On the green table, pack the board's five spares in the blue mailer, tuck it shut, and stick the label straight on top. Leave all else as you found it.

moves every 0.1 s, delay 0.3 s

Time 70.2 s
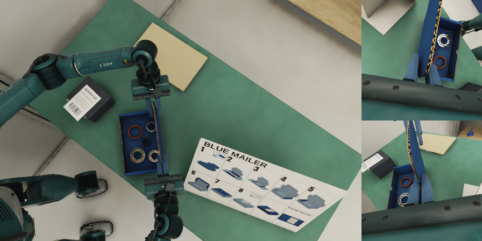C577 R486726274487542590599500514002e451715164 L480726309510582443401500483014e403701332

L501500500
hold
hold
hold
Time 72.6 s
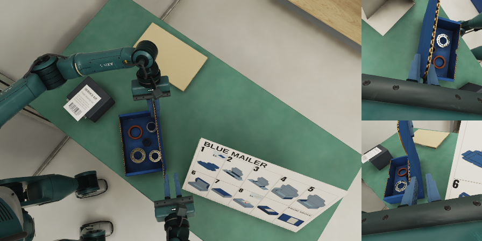C577 R494726258488543590599500514022e451714154 L480726309509582443401500484007e403701332

R495500500
R489500499
R485500499
R485500499
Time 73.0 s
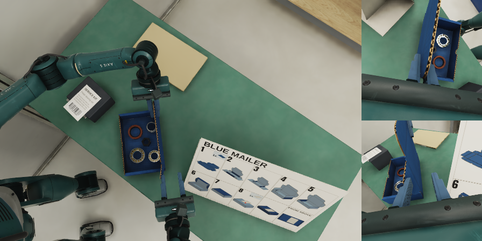C577 R494726258488542590599500514040e451714154 L480726308509582443401500485008e403701332

R485500501
R486500504
R488500507e496505504
R490500511 L502500501
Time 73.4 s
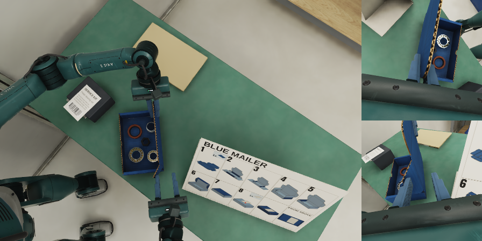C577 R489726258488542590599500513040e450716151 L480726308508582443401499486008e403700332

R492500514
R496500516
R498500517500500500496
R499500518
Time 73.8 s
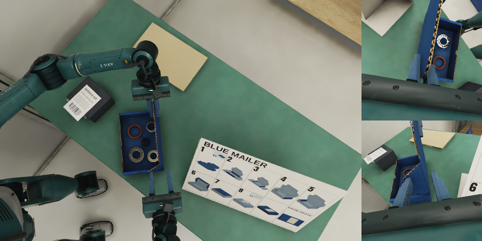C577 R485726261488542590599500514040e449717152 L480726308508582443401499485008e403700332

R501500518500500500493
R502500517
R502500515500500500491
R502500512
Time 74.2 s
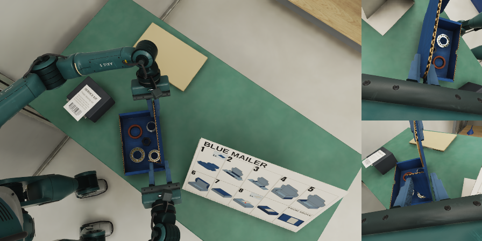C577 R485726269487543590599500514032e450717157 L480726309509582443401500484008e403700332

R500500510501500500490
R500500506501500500493
R498500504500500500500
hold
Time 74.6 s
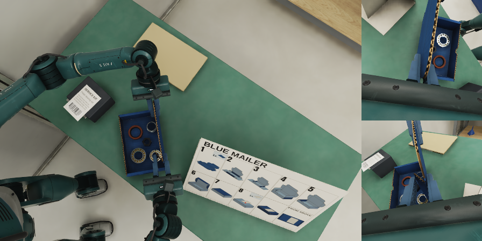C577 R486726274487543590599500514018e451715163 L480726309510582444401500483007e403700332

hold
R499500501500500500493
R499500501500500500493
R499500501500500500493
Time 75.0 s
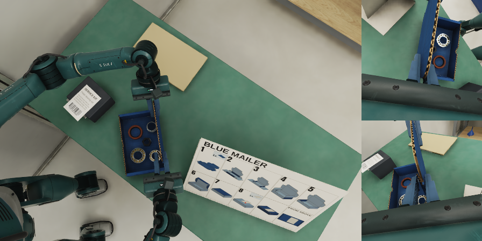C577 R486726275487542590599500514015e451715165 L480726309510582444401500483007e403700332

hold
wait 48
L498500500500498500515
L495500502500499500517
L494500512500499500500
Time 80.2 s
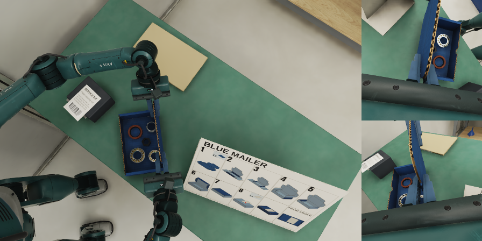C577 R486726275487542590599500514008e451715165 L480726309509582444401500484007e403700332

L495500524
L495500533
R499500500 L494500533500499500476
R497501499501500496500 L492498525500494500500
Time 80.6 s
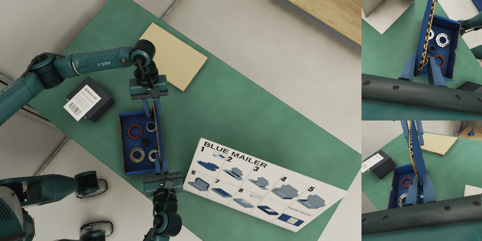C577 R485726275487542590599500514007e451715165 L479726310509582444401500483025e401700333

R493501499501500492500 L491496514500489500500
R489502498502500487500 L489494505501485501500
R486503498503500484500 L489493499501482501500e471505509
R484504497503500482500 L489493496501481500500
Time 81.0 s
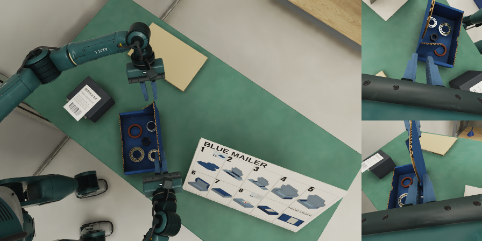C577 R485726275488542590599498514007e450715164 L476726323512582444402500479014e398698336

R484505497503500481500 L489493495500481500500
R485506497503500481500 L490493493500481501500
R486507498502500481500 L490494491500481501500
R486509498502500481500 L487495486500481501500
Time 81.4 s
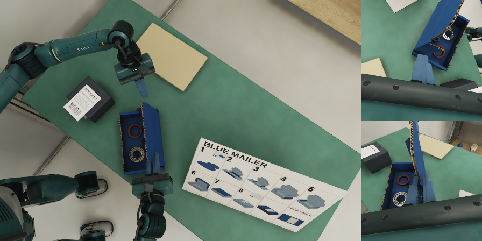C577 R479727275498541591596475514007e448719158 L471723324525583450411500455000e386699340

R487510498503500481500 L484495479500481501500
R488511498503500481500 L482496471500481501500
R489512498503500481500 L483497465500481500500
R490513498503501481500 L483498463500481500500
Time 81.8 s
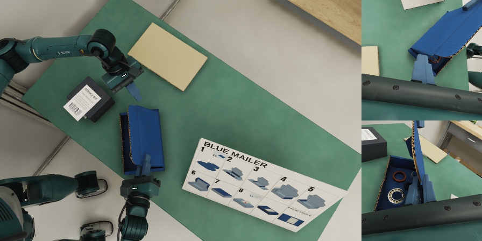C577 R473730274509536593585448512007e443723153 L467720320538583459427500432000e374696344

R492513498503501482500 L482498463500481501500
R494511498502500485500 L483499463500481502500
R496509498502500488500 L485499465500482501500
R498506499 L491501466500487500500
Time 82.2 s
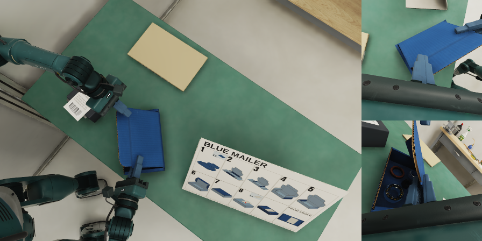C577 R467734273518528594567426510008e436729150 L459719305548583472449500414000e364691346

L496505468500493500500
R501500500500500499500 L500507474500497500500
L502507481
L501504489
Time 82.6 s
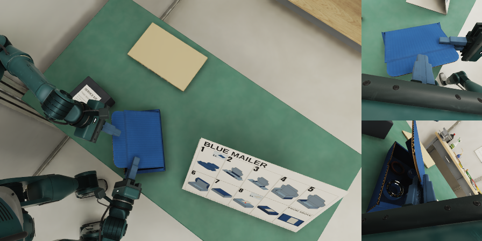C577 R465738272522523595553415508007e431732149 L453719290553584485471500404000e369696344

hold
hold
hold
hold
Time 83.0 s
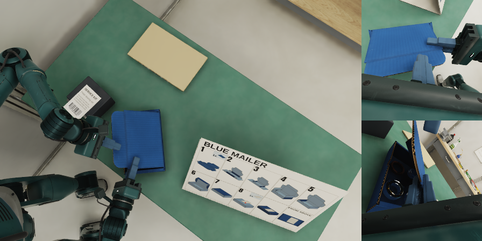C577 R465738272522523595552415508007e431732149 L453722281553584486474500403000e377704339

hold
hold
R501501499501501500504
hold
R500501500500500500500
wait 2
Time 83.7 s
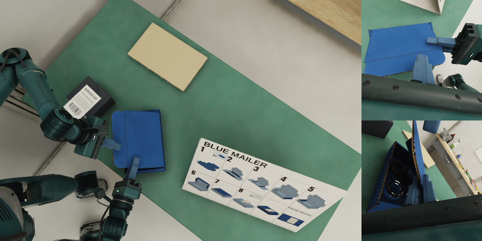C577 R465738272523523595553415508011e431732149 L453722281553584486474500403000e377704340

R500500500500500500494
R500500500500500500494
R500500500500500500495
hold
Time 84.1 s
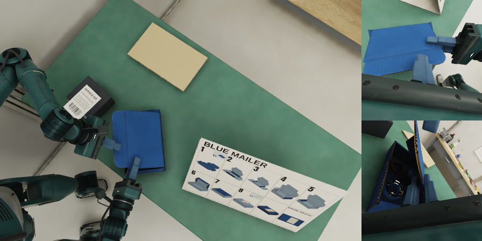C577 R465738272522523595553415508012e431732149 L453722281553584486474500403000e377704340

hold
hold
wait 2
R501500500
hold
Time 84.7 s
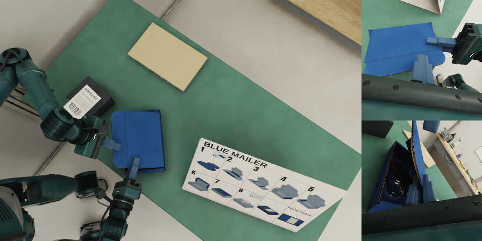C577 R465738272522523595553416508007e432732149 L453722281553584486474500403000e377704340

hold
L501503503500503501500
L500506506500505500500
L495508504
L490510501500501500500
L490512499
R501499500 L493514499
